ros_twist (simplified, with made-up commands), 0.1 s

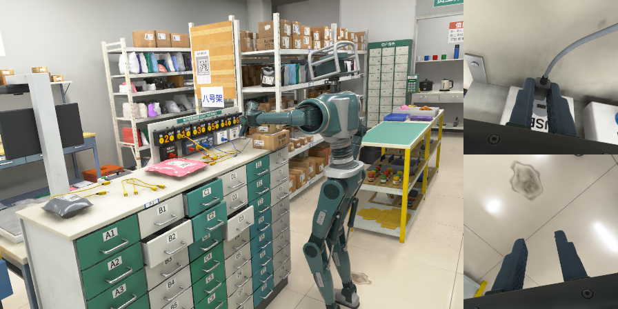R 93 -378 584, -1 -1 -100, 44 90 -1, 34. L 637 51 1100, 46 3 -89, -6 100 1, 16. Base. Camera -747 1786 1515, 63 -74 -24, -77 -64 -6

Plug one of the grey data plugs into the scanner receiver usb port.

right_twist: {linear: {x: 0.000, y: 0.000, z: 0.000}, angular: {x: 0.00, y: 0.00, z: 0.00}}
right_gripper: {position: 0.034}
left_twist: {linear: {x: 0.002, y: 0.008, z: -0.012}, angular: {x: 0.00, y: 0.00, z: 0.00}}
left_gripper: {position: 0.000}
cmd_vel: {linear: {x: 0.000, y: 0.000}, angular: {z: 0.00}}
